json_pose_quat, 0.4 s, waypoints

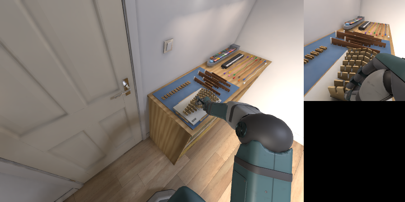R 601 468 900, 0 59 -81, 100 1 1, 0, tips 15 39 124, 21 54 125, 4 54 125. Base. Head 52 49. Camera -11 234 1562, 41 52 -75, 78 -62 0
{"arm": {"position": [0.601, 0.468, 0.900], "rotation": [0.216, -0.669, -0.675, -0.221], "gripper": 0.000, "thumb": [0.015, 0.039, 0.124], "index": [0.021, 0.054, 0.125], "middle": [0.004, 0.054, 0.125]}, "base": [0.000, 0.000, 0.000], "head": [0.900, 0.849]}

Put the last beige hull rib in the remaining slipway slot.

{"arm": {"position": [0.598, 0.465, 0.898], "rotation": [0.217, -0.670, -0.674, -0.223], "gripper": 0.001, "thumb": [0.016, 0.044, 0.122], "index": [0.020, 0.050, 0.123], "middle": [0.004, 0.053, 0.124]}, "head": [0.892, 0.852]}
